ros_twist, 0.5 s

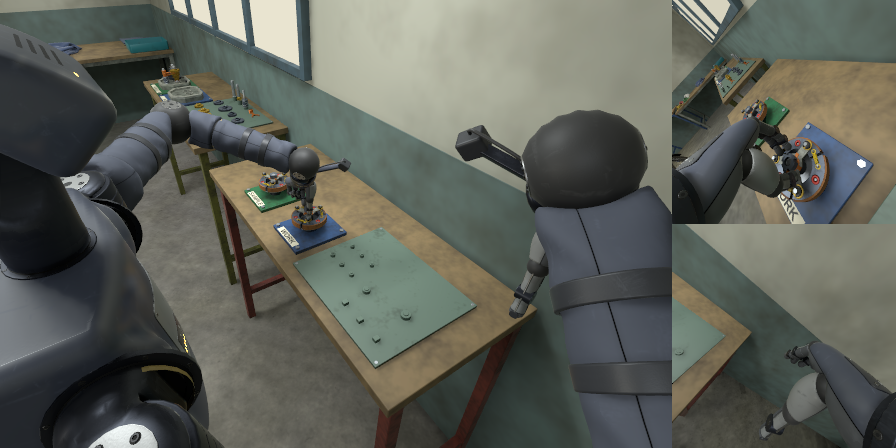R 506 -275 356, 0 0 -100, 100 0 0, 96, tips 15 -12 123, 21 106 124, 4 106 125, -13 107 122, -28 104 102. L 553 387 84, 2 2 -100, -37 -93 -3, 30, tips 15 -24 125, 24 -70 126, 6 -69 125, -10 -41 65, -21 -39 60. Base. Camera 130 -389 672, 45 67 -60, 83 -56 0

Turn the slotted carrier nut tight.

right_twist: {linear: {x: 0.000, y: 0.000, z: 0.000}, angular: {x: 0.00, y: 0.00, z: 0.00}}
right_gripper: {position: 0.096}
right_thumb: {thumb_x: 0.000, thumb_y: 0.000, thumb_z: 0.000}
right_index: {index_x: 0.000, index_y: 0.000, index_z: 0.000}
right_middle: {middle_x: 0.000, middle_y: 0.000, middle_z: 0.000}
right_ring: {ring_x: 0.000, ring_y: 0.000, ring_z: 0.000}
right_little: {little_x: 0.000, little_y: 0.000, little_z: 0.000}
left_twist: {linear: {x: -0.001, y: -0.003, z: -0.001}, angular: {x: 0.01, y: 0.01, z: 1.87}}
left_gripper: {position: 0.030}
left_thumb: {thumb_x: 0.000, thumb_y: 0.000, thumb_z: 0.000}
left_index: {index_x: 0.000, index_y: 0.000, index_z: 0.000}
left_middle: {middle_x: 0.000, middle_y: 0.000, middle_z: 0.000}
left_ring: {ring_x: 0.000, ring_y: 0.000, ring_z: 0.000}
left_little: {little_x: 0.000, little_y: 0.000, little_z: 0.000}
cmd_vel: {linear: {x: 0.000, y: 0.000}, angular: {z: 0.000}}
